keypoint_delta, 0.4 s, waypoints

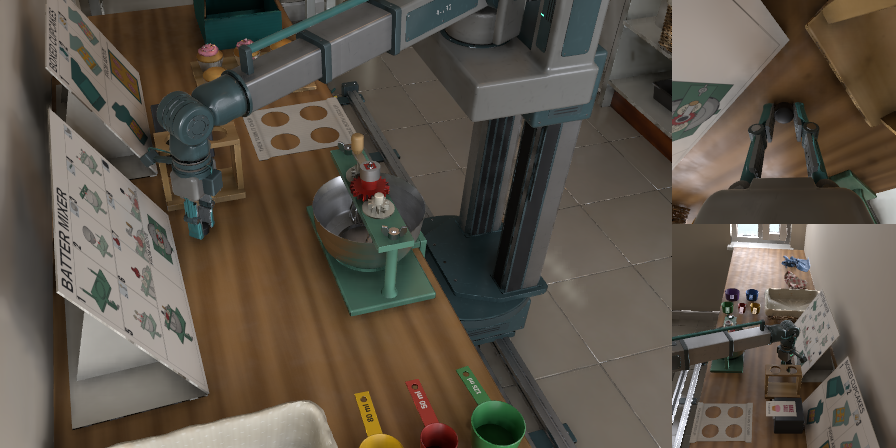R -238 868 1001, 0 100 0, 40 0 92, 24. Base. Camera 885, 0 65 76, 100 -1 0

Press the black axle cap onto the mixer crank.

R505481499505500511496500491
